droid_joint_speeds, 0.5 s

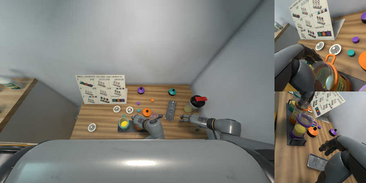R joints -41 96 -30 119 19 10 21, 262 -362 983, 1 0 -100, 64 77 1, 96, tips 17 -10 123, 29 103 124, 6 103 124, -13 40 66. L joints -11 -1 -67 88 -43 -103 117, 287 -19 945, 0 1 -100, -58 -81 0, 73, tips 17 -1 124, 28 -90 125, 6 -91 124, -14 -42 57. Torso joints 909. Base. Head 0 58. Camera 119 0 1649, 53 0 -85, 0 -100 0

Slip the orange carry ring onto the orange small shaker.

[0.00, 0.00, 0.00, 0.00, 0.00, 0.00, 0.00, 0.00, 0.000, 0.000, 0.000, 0.000, 0.000, 0.000, 0.000, 0.000, 0.000, 0.000, 0.000, 0.000, 0.00, 0.00, 0.00, 0.00, 0.00, 0.00, 0.00, 0.13, -0.001, 0.020, -0.002, 0.001, -0.018, 0.000, 0.000, -0.019, 0.000, 0.000, -0.001, 0.003, 0.000, 0.000, 0.000, 0.000, 0.00, 0.00]
